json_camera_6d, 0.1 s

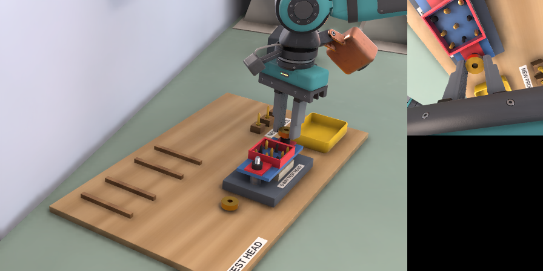R 145 -13 1093, -4 89 46, -69 -36 62, 25. Camera 575, 5 -89 -46
{"arm": {"position": [0.145, -0.013, 1.093], "rotation": [-0.720, 0.293, -0.629, -0.693, -0.361, 0.624], "gripper": 0.025}}

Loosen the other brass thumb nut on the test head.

{"arm": {"position": [0.145, -0.013, 1.092], "rotation": [-0.163, 0.451, -0.877, -0.986, -0.114, 0.125], "gripper": 0.000}}
